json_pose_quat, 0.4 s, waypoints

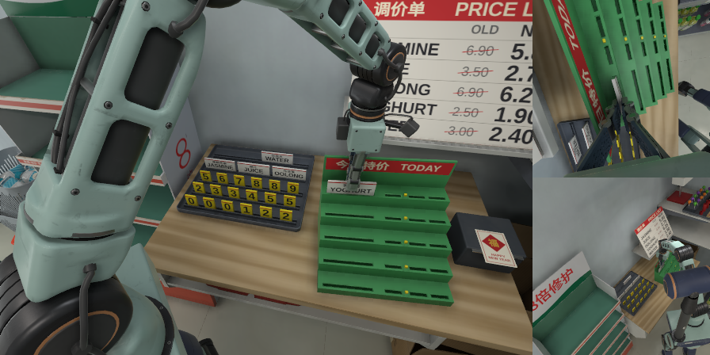R 559 85 187, 1 1 -100, -64 -77 -1, 5. Base. Camera 155 -230 658, 36 64 -68, 85 -53 -5
{"arm": {"position": [0.559, 0.085, 0.187], "rotation": [0.004, -0.940, 0.341, -0.003], "gripper": 0.005}, "base": [0.000, 0.000, 0.000]}

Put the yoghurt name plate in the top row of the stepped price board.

{"arm": {"position": [0.559, 0.085, 0.188], "gripper": 0.020}}
